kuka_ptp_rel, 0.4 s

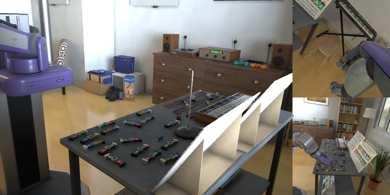R joints 50 103 49 31 -83 -55, 490 -361 283, -1 1 -100, 99 14 -1, 34, tips 15 23 122, 24 72 123, 6 73 123, -9 32 78, -19 32 71. Torso joints 625. Base. Camera 1295 -597 525, -60 74 -31, 77 64 3

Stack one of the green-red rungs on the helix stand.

PTP_REL {A1 -11.66, A2 -3.21, A3 -17.0, A4 -1.79, A5 6.07, A6 5.27}
GRIP(34.6)
